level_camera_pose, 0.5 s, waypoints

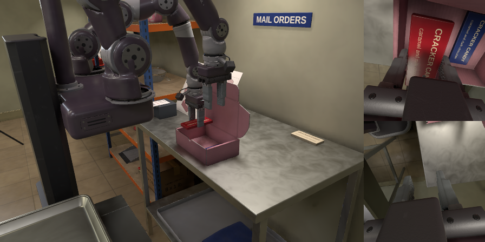R 92 285 852, 0 100 0, 84 0 54, 41. L 43 452 1116, 0 100 1, 51 1 -86, 55. Base. Camera 560, -2 37 93, 100 4 0
R523571463500600500584500554041 L511613529500600501551501414055 B500500500

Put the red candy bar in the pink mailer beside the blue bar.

L514615525500600500550499413052
